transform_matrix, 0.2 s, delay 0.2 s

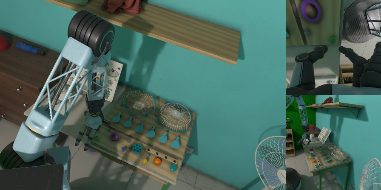R 395 -225 83, -4 3 -100, -81 59 5, 34, tips 0 -30 175, 30 125 157, 0 28 178, -30 125 157. Camera -314 -244 1151, 67 -22 -71, -18 -97 14
matrix: -0.588 -0.808 -0.037 0.395 -0.809 0.587 0.028 -0.225 -0.001 0.046 -0.999 0.083; gripper: 0.034; thumb: 0.000 -0.030 0.175; index: 0.030 0.125 0.157; middle: 0.000 0.028 0.178; ring: -0.030 0.125 0.157

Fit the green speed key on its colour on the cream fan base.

matrix: -0.589 -0.807 -0.040 0.388 -0.808 0.589 0.023 -0.235 0.005 0.046 -0.999 0.074; thumb: 0.000 -0.031 0.175; middle: 0.000 0.029 0.178
